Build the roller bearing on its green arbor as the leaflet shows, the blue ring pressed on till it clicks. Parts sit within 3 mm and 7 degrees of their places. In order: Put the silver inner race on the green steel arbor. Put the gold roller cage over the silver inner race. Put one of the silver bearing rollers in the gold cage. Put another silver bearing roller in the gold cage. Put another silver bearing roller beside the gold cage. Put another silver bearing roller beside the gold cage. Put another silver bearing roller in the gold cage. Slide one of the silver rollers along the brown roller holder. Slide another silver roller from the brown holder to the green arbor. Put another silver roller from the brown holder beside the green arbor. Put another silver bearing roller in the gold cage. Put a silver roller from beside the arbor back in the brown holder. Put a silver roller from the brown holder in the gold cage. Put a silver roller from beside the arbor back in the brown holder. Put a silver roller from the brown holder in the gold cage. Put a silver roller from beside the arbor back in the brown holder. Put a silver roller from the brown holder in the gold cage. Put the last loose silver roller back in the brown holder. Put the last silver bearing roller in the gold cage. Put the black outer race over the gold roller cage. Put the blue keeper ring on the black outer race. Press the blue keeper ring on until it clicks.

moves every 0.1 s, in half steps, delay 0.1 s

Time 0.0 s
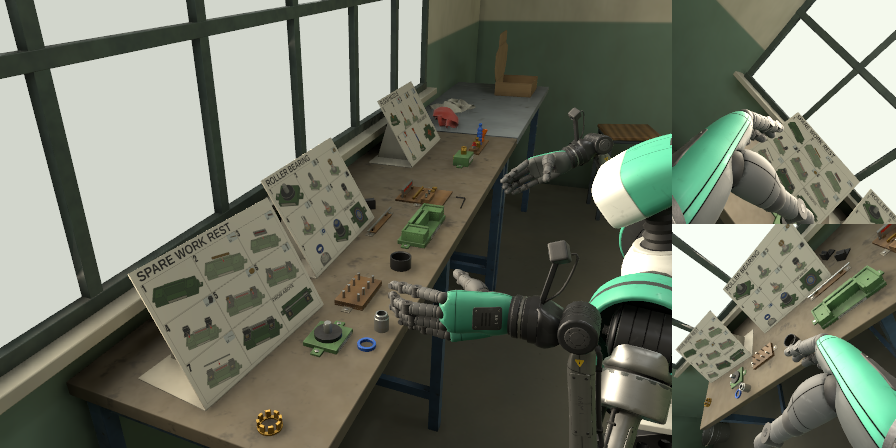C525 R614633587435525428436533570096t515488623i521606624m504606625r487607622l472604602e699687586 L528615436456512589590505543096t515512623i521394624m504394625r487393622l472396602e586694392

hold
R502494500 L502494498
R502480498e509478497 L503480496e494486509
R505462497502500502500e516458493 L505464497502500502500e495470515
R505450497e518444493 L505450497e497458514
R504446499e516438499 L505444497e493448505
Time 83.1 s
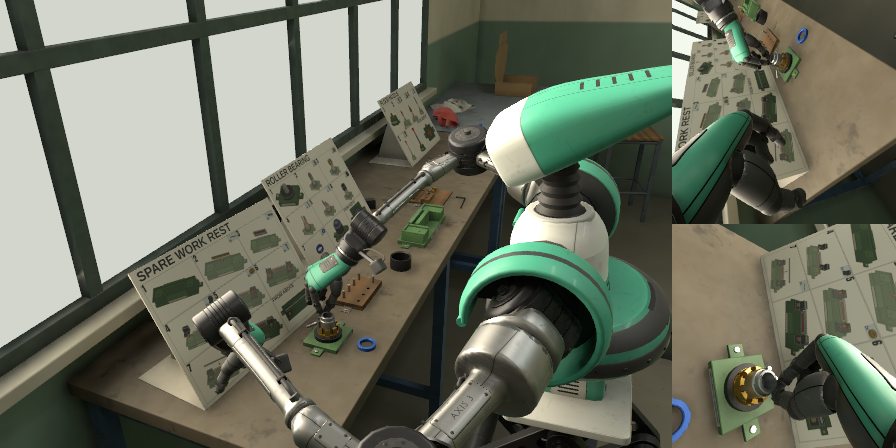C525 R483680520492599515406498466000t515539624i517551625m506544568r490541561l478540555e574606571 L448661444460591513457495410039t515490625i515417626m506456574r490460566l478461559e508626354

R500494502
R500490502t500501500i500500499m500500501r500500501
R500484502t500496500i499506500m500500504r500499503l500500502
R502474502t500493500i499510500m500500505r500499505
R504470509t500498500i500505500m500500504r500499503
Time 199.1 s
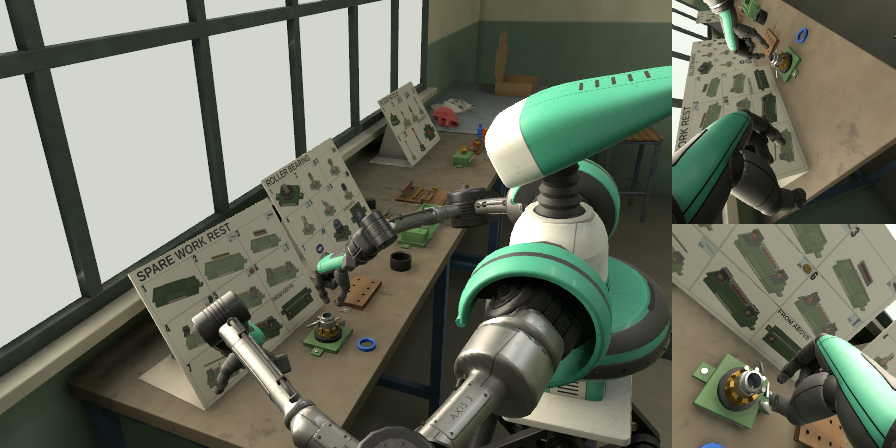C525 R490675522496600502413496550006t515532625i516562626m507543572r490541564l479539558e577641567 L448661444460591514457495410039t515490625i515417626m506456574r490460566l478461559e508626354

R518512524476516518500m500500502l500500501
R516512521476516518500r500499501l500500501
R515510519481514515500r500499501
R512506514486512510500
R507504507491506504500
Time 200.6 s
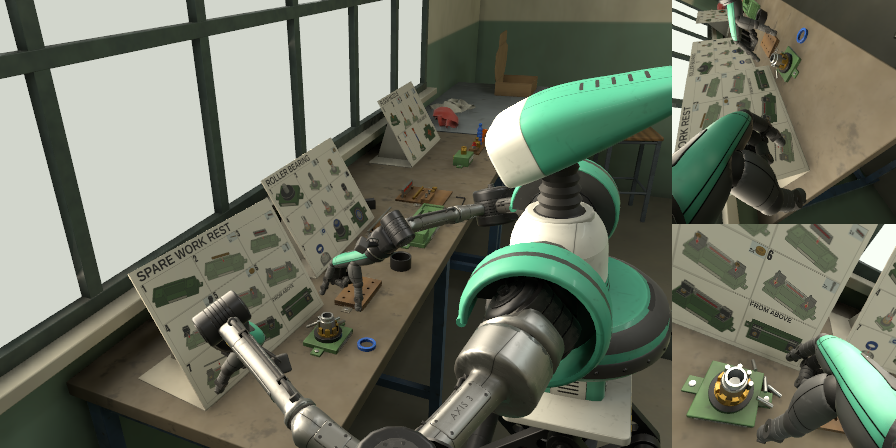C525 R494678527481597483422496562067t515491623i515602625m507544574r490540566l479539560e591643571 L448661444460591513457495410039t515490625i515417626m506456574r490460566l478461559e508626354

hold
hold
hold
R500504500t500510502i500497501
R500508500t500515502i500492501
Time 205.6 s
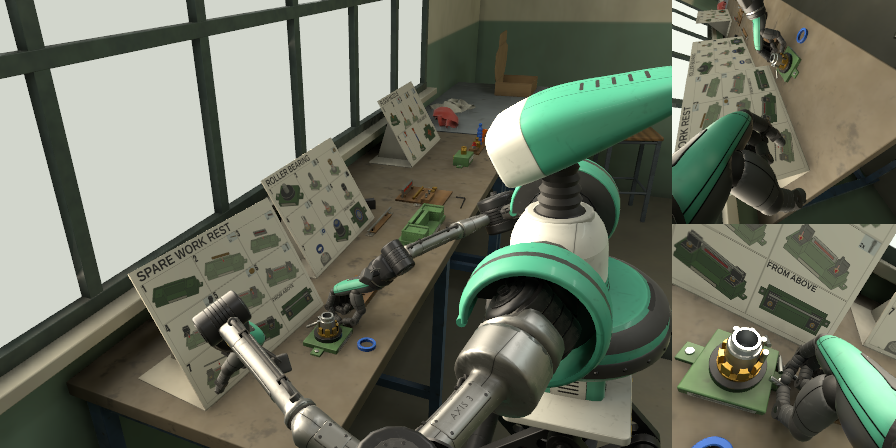C525 R494696528483597483417495556000t517536606i519555608m506543574r490540566l479539559e595647570 L448661444460591513457495410039t515490625i515417626m506456574r490460566l478461559e508626354

Rt501503498l501500497
Rt501504499i501497499m500500497r500500497
Rm500500497r500500497l501501498
Rm500500497l500500498
Ri500496498m500500497r500500497l500500498
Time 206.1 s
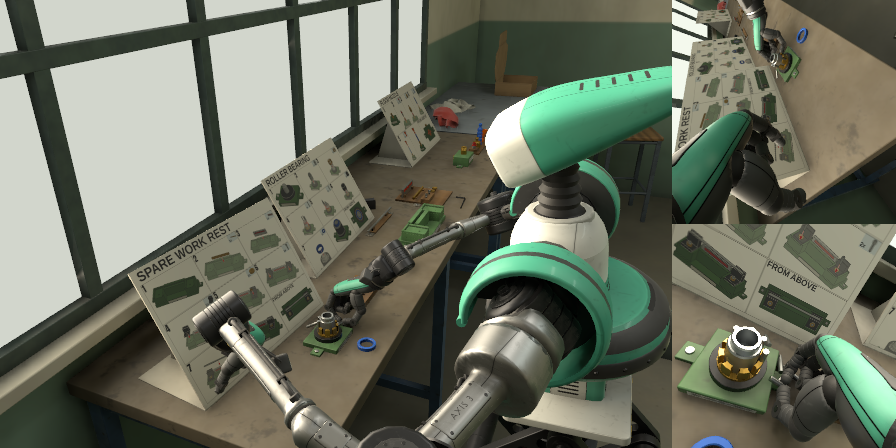C525 R494696528483597483417495556000t518538606i519555608m506543569r490540561l479540555e595647570 L448661444460591513457495410039t515490625i515417626m506456574r490460566l478461559e508626354

Rt500503498m500500497l500500498
hold
Rm500501498r500501498l500501499
hold
hold
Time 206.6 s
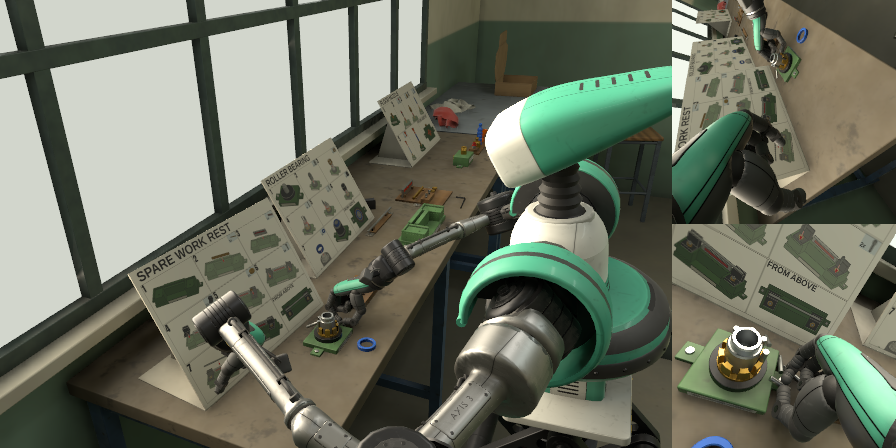C525 R494696528483597483417495556000t518538606i519554608m506544565r490541558l478540553e595647570 L448661444460591513457495410039t515490625i515417626m506456574r490460566l478461559e508626354

Rm500500499r500501499l500501499
hold
hold
R500498500
R500496500
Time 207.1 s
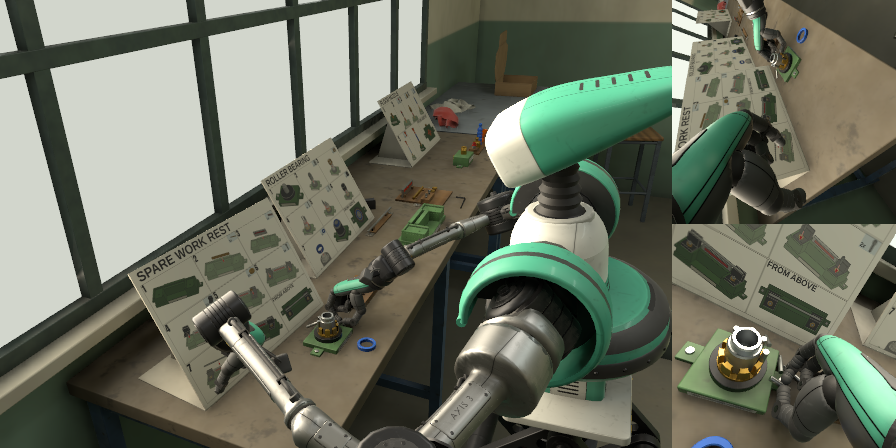C525 R494696528483597483417495556000t518538606i519554608m506544564r490542557l478541552e595647570 L448661444460591513457495410039t515490625i515417626m506456574r490460566l478461559e508626354

R500492500
R502488500
R502484502
R502482502
R502484502
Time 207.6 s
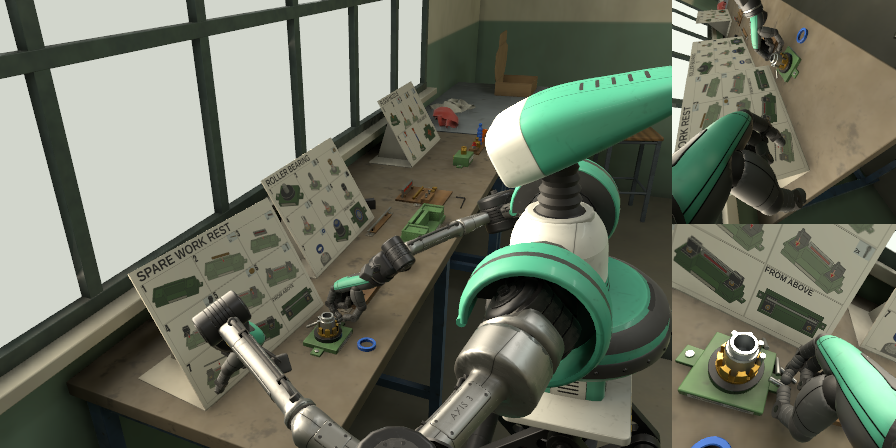C525 R494693528483597483417495556000t518538606i519554608m506544564r490542557l478541552e595646570 L448661444460591513457495410039t515490625i515417626m506456574r490460566l478461559e508626354

R502486502500498500500
hold
hold
hold
R503486507
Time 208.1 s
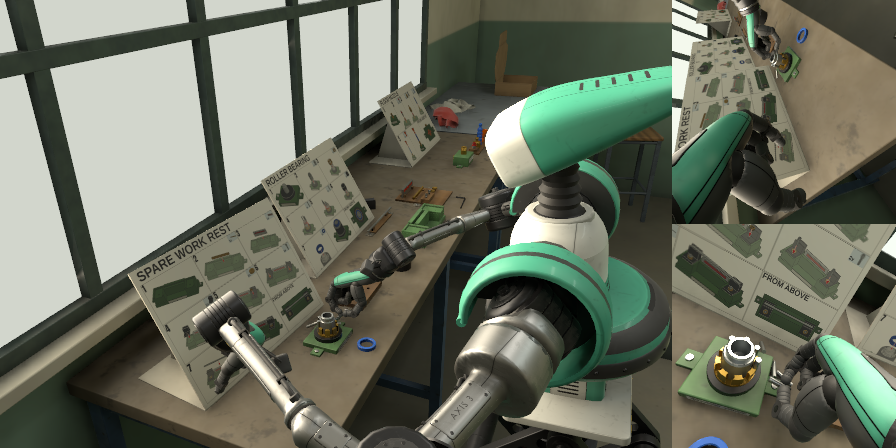C525 R495691528483597483417495555000t518538606i519554608m506544564r490542557l478541552e596645571 L448661444460591513457495410039t515490625i515417626m506456574r490460566l478461559e508626354

R509474516502496500500
R517468530504482501500
R521474540506462501500
R526486549508440501500
R529498552510426502500
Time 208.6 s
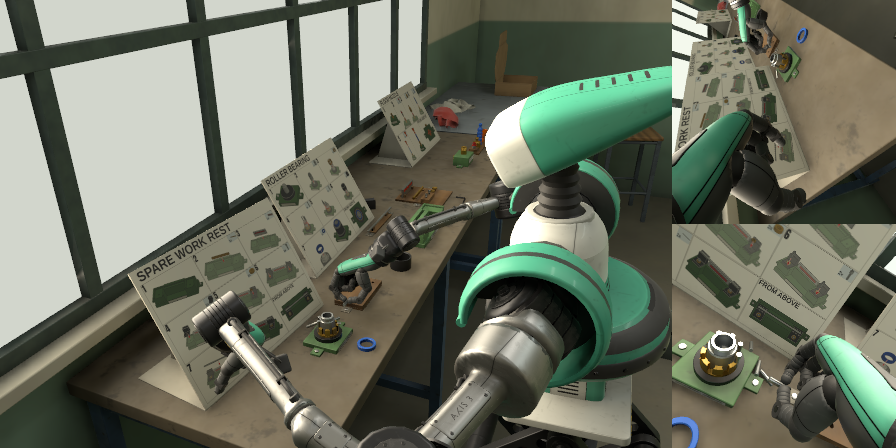C525 R498686535485598484408493538000t518538606i519554608m506544564r490542557l478541552e602639574 L448661444460591514457495410039t515490625i515417626m506456574r490460566l478461559e508626354

R529500552510426502500e548444513
R526498547508430503500e531456508
R524498547508434503500e520474504
R524500545508434503500e508490501
R524500545508432503500e496500501
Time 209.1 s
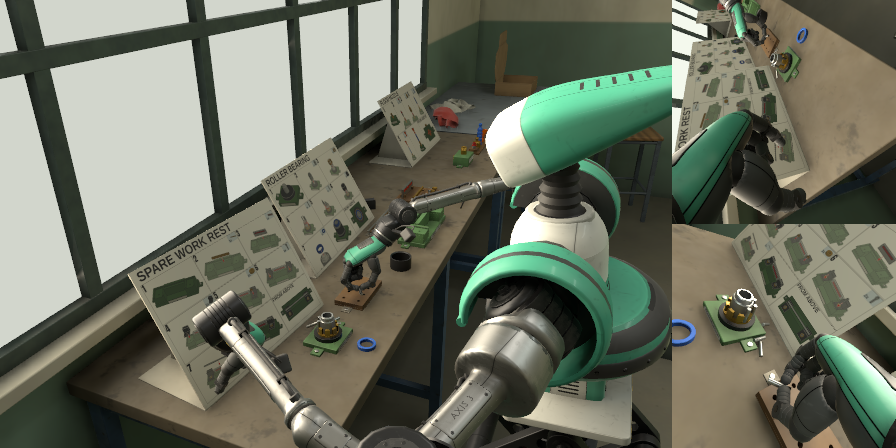C525 R506686549493599486404490475000t518538606i519554608m506544564r490542557l478541552e614627577 L448661444460591513457495410039t515490625i515417626m506456574r490460566l478461559e508626354

R526500549509428504500
R527500552511422504500
R527500552509422504500
R526504547510430502500
R518516534508448501500
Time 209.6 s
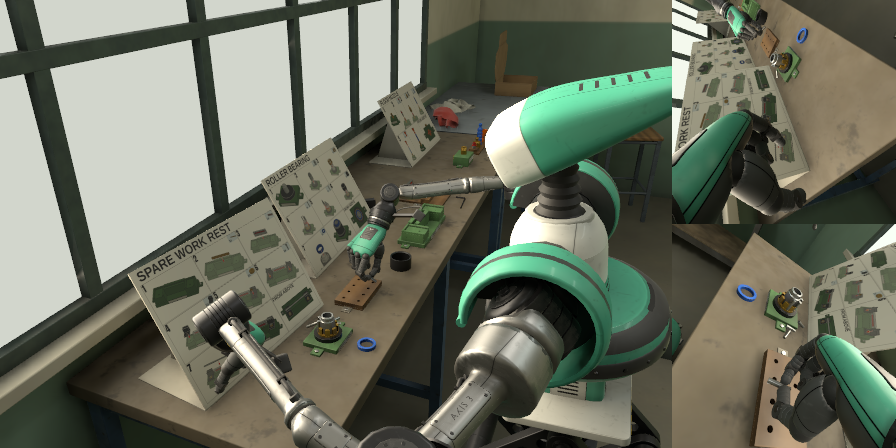C525 R513686563496600493444492417000t518537606i519554608m506544564r490542557l478541552e608629577 L448661444460591513457495410039t515490625i515417626m506456574r490460566l478461559e508626354

R511530518504468499500
R505538507502486498500
R502534502
R502520500
hold
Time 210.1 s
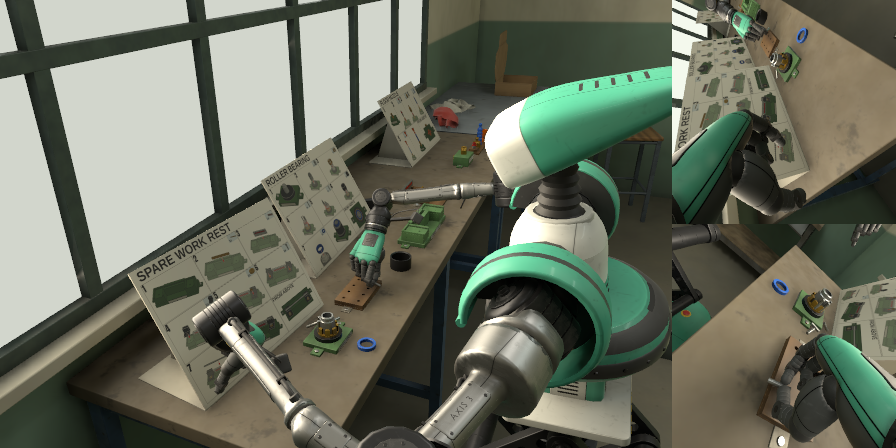C525 R515694566497600495457494410000t518537606i519554608m506544564r490542557l478541552e604633576 L448661444460591513457495410039t515490625i515417626m506456574r490460566l478461559e508626354

hold
hold
hold
R500500500
R500502500
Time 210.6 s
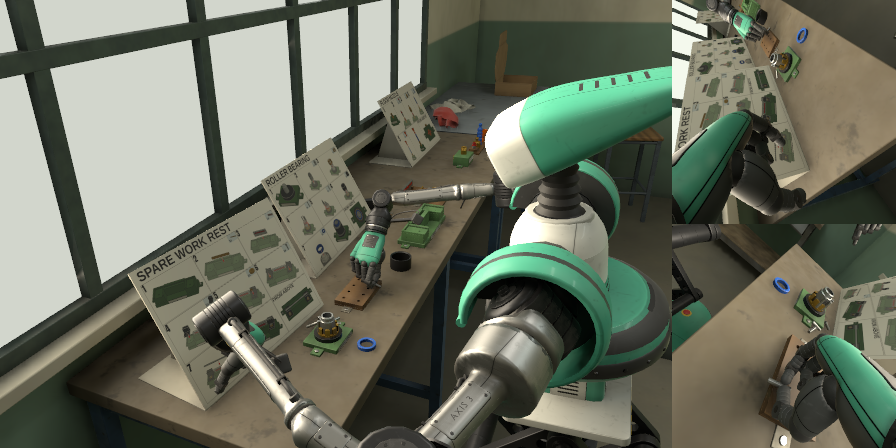C525 R515694566497600495456495410000t518537606i519554608m506544564r490542557l478541552e604633576 L448661444460591513457495410039t515490625i515417626m506456574r490460566l478461559e508626354

R500504500
R502504500
hold
hold
hold
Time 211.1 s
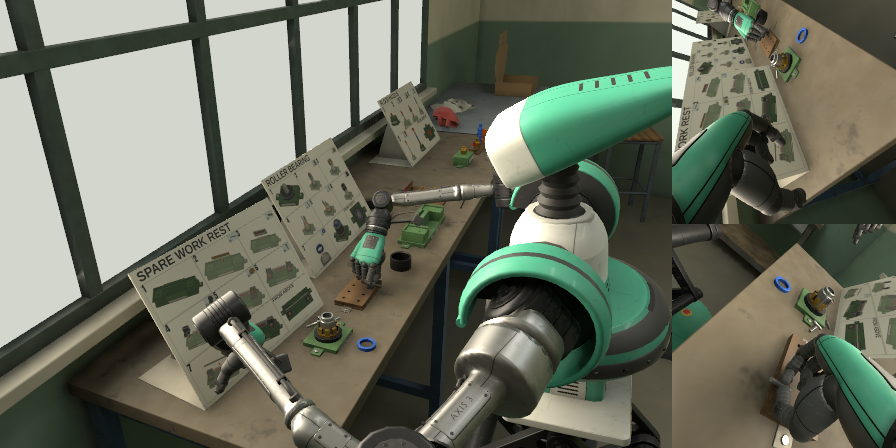C525 R515694566497600495456495410000t518537606i519554608m506544564r490542557l478541552e604633576 L448661444460591513457495410039t515490625i515417626m506456574r490460566l478461559e508626354

hold
Rt501503499r499501500
hold
hold
R500500498t502509496i502492495m500500501r500500501l501500501
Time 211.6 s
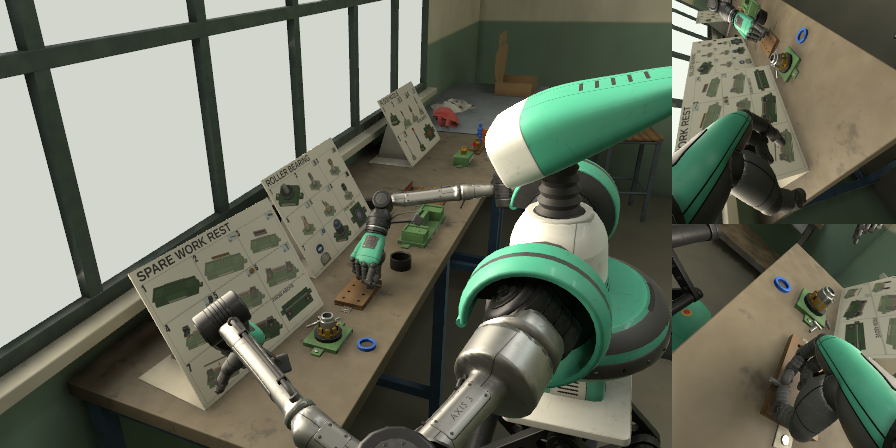C525 R515694566497600495456495410000t518537606i519554608m506544564r490542557l478541552e604633576 L448661444460591513457495410039t515490625i515417626m506456574r490460566l478461559e508626354

R502500498t503517490i504485489
Rt503522485i504480484
Rt502517489i502484488m500500499r500500499l500500499
R500500500t500506497i501494497r500500499
Rt500499500i501500500m500500499l500500499
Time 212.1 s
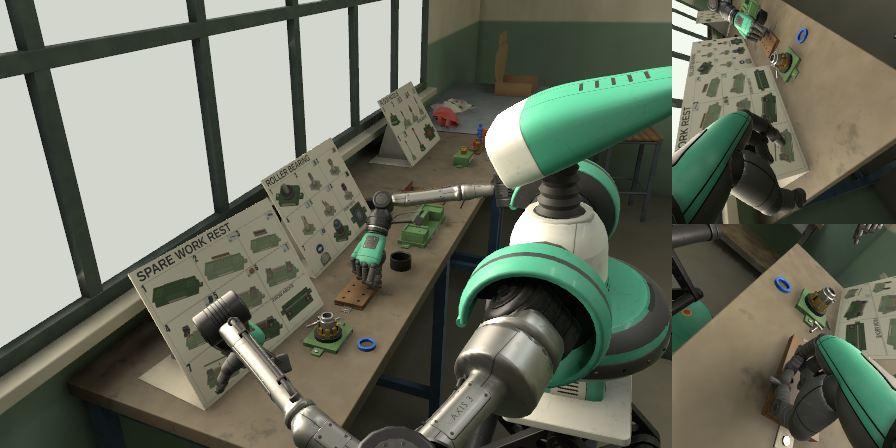C525 R515694566497600495456495410000t519539606i519554608m506544564r490542558l478541552e604633576 L448661444460591513457495410039t515490625i515417626m506456574r490460566l478461559e508626354

Rt500498500i500501500m500500501l500500501
Rt500497500i500502500m500500501l500500501
Rt500497500i500503500
Rt500494501i500507500m500500501r500500502l501500501
Rt499496500i499506500m500499505r500500503l501498503
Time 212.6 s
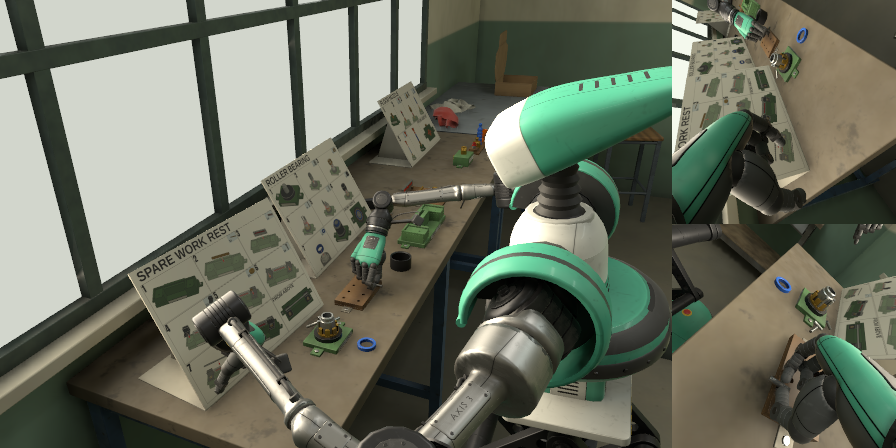C525 R515695566497600495456495410003t518534606i520558608m506544565r490542558l478541553e604633576 L448661444460591513457495410039t515490625i515417626m506456574r490460566l478461559e508626354

Rt499498500m500500506r500500504l500499502
Ri499501500m500500506r500500503l500500502
R500498500m500500504l500500502
R500490500r500500502
R500480500r500500502l500500502
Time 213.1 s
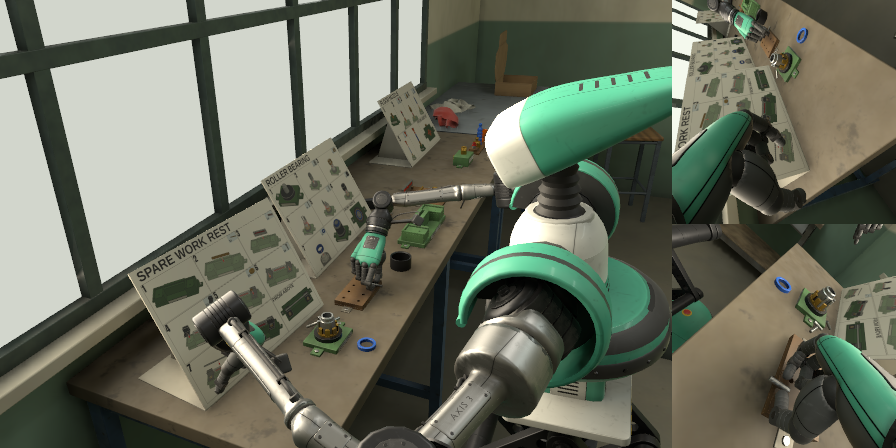C525 R515694566497600495456495410006t518532606i518562608m506543573r490542562l478540556e604633576 L448661444460591513457495410039t515490625i515417626m506456574r490460566l478461559e508626354

R500470500m500500501
R500466500r500499501l500500502
R500470500r500499501e499484504
R500476500
R500484500r500499501l501499500
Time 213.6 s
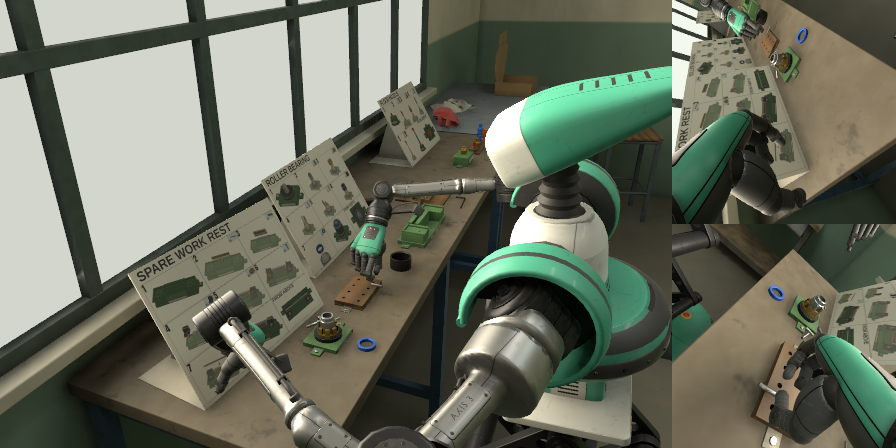C525 R515687566497600495456495410006t518532606i518562608m506543574r490541565l478540559e605630577 L448661444460591513457495410039t515490625i515417626m506456574r490460566l478461559e508626354

Rl501499500
hold
Rr500500501
hold
Rt500497505i498504506
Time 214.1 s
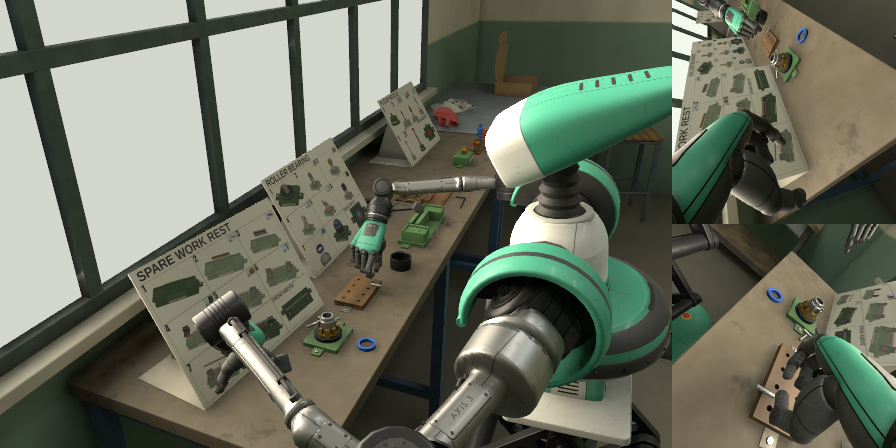C525 R515686566497600495456494410006t518532606i518562608m506543574r490540566l479539559e605629577 L448661444460591513457495410039t515490625i515417626m506456574r490460566l478461559e508626354

Rt500485514i497518515
Rt501469517i497533516
Rt499466511i499533508
Rt499474503i500523500
Rt497487499
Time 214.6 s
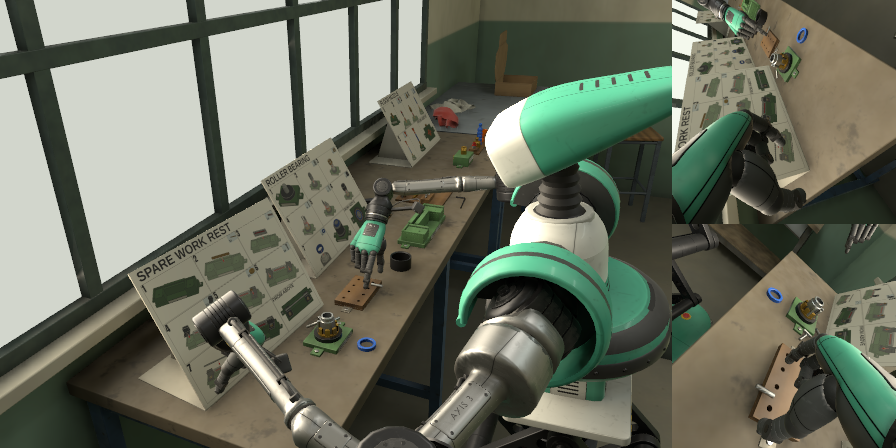C525 R515686566497600495456494410064t517494624i515602625m506543574r490540566l479539559e605629577 L448661444460591513457495410039t515490625i515417626m506456574r490460566l478461559e508626354

Rt498494499
hold
hold
hold
R502500500498510498500t500503501i500492502
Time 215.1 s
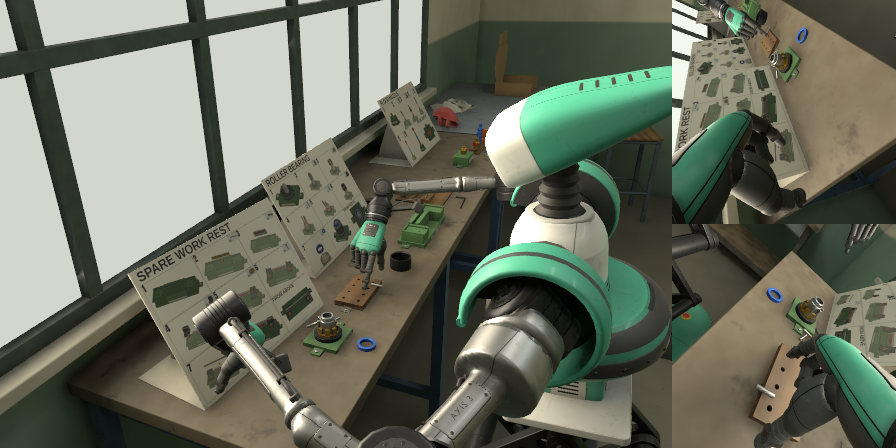C525 R515686566497600495456494410071t515488623i515605624m506543574r490540566l479539559e605629577 L448661444460591513457495410039t515490625i515417626m506456574r490460566l478461559e508626354

R502500500494524497500t500509501i500486501
R504498499489544496500t500514501i500485501
R504498499483564495500t500512500i500489500
R506500499479576492500t500511500i500488500
R506500499479580492500t500512500i500488500
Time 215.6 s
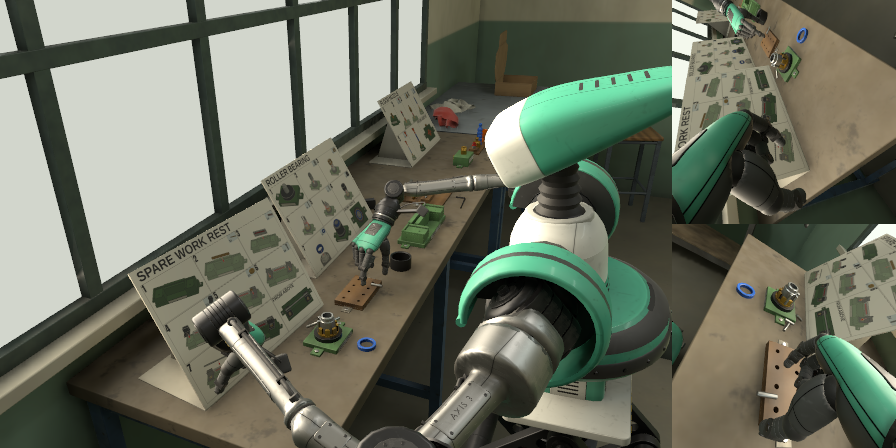C525 R516686565498599486426489433047t515503624i515587625m506543574r490540566l479539559e612628577 L448661444460591513457495410039t515490625i515417626m506456574r490460566l478461559e508626354

R508500499479580492500t500513500i500488500
R508500499479580494500t500511500i500488500
R506500499481576494500t500509500i500488500
R506500499483570495500t500509500i500494500
R506500499484564497500t500510500i500494500
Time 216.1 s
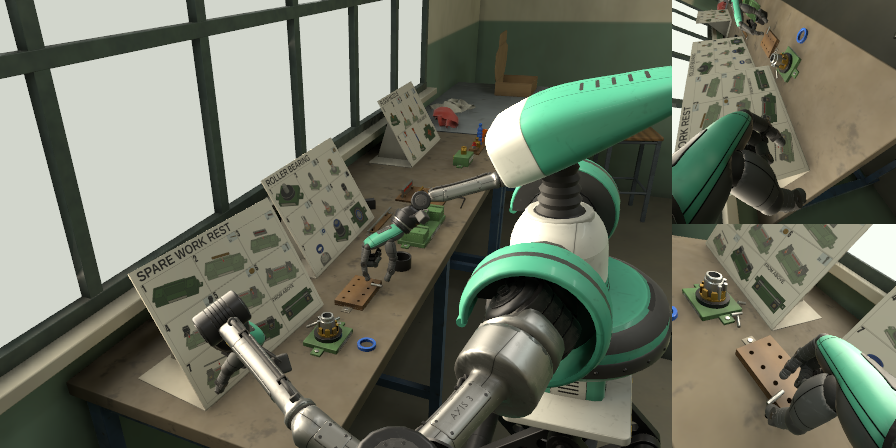C525 R517685565488595472401489506019t515521625i515567626m506543574r490540566l479539559e628619575 L448661444460591513457495410039t515490625i515417626m506456574r490460566l478461559e508626354

R506500499486560499500t500501500i500497500
R506500499487556502500t501511497i502485496m500500499r500500498l500500499
R506498499489554504500t500504500i500498500m499500500r500500499l500500501
R506498499491552506500t500510498i501492498m500500499l501500500
R506500499492552509500t502521493i504482492m500500497r500500498l500501498
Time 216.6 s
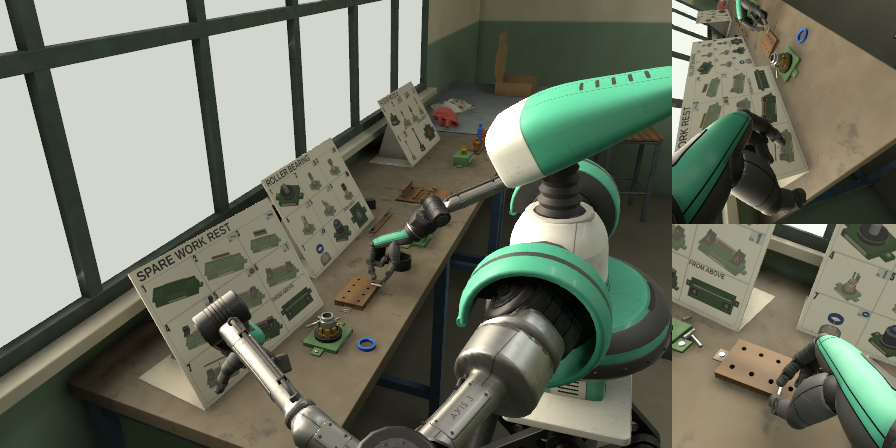C525 R519685564471591471416490553004t515532624i516558624m506543574r490540565l479539559e633615574 L448661444460591513457495410039t515490625i515417626m506456574r490460566l478461559e508626354

R506500499492558511500t499499501i499505501m500500501r500500501l500500501
R507498497491566517500t499492503i497512504l500500501
R507498495492574521500i496512503
R507498493494580523500i498504501
R507496493494582523500t500499500i499501500
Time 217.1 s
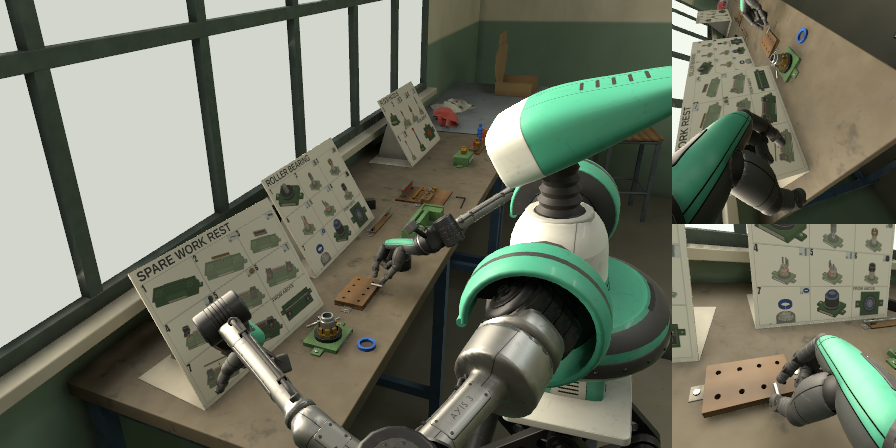C525 R520685564448584487457487589007t515531625i517562626m506543574r490540566l479539560e632617574 L448661444460591513457495410039t515490625i515417626m506456574r490460566l478461559e508626354

R507500493492582523500e425570509
R506502491492580521500
R503500492494576519500i499500500
R504506491495566515500
R501514494496546509500
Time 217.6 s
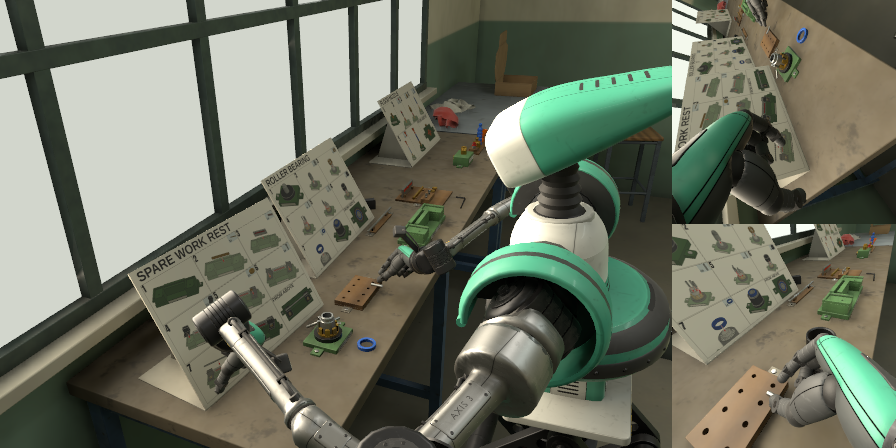C525 R521684563435572524527492596007t515531624i515563626m506543575r490540566l479539560e615635575 L448661444460591513457494410039t515490625i515417626m506456574r490460566l478461559e508626354

R501520496497526504500
R500522498
R500518498
R500512498
R500504498500500500500
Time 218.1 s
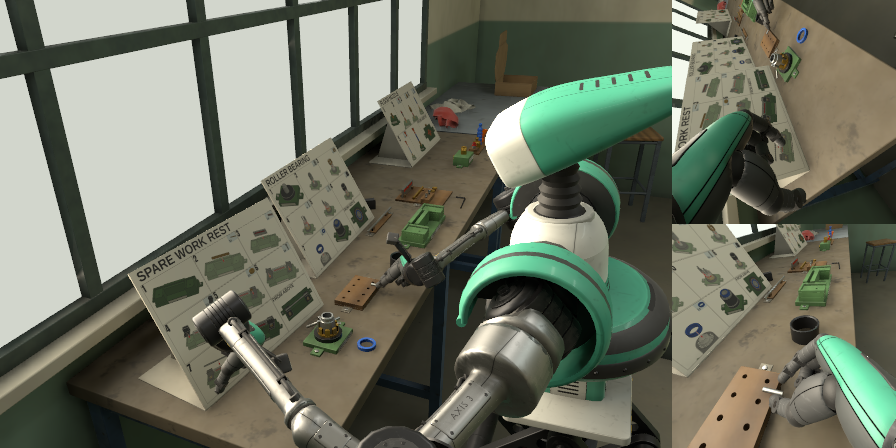C525 R521689563438571534543495590007t515531624i515563626m506543575r490540566l479539560e606644572 L448661444460591513457495410039t515490625i515417626m506456574r490460566l478461559e508626354

hold
hold
hold
R500506502500502500500t500501500i500498500
R502510502e503514492
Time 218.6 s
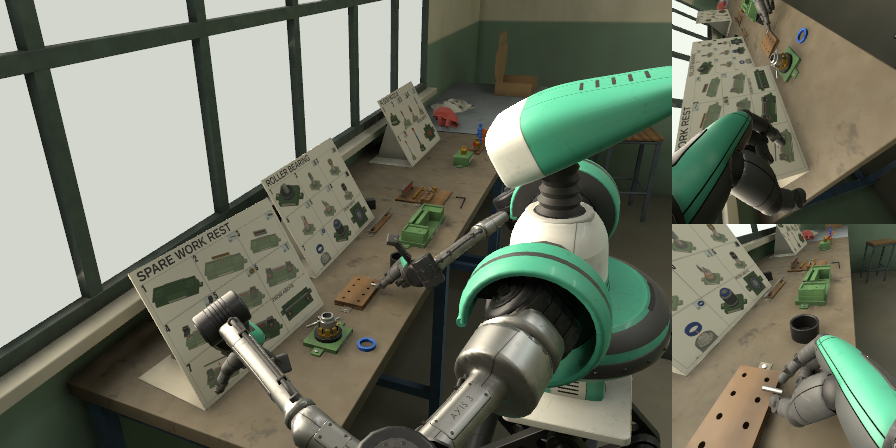C525 R521689562438571534543495590007t515531624i515563626m506543575r490540566l479539560e606644572 L448661444460591513457495410039t515490625i515417626m506456574r490460566l478461559e508626354

R502512500500502500500e506518491
R502512500e505514493
Re503508496
hold
hold
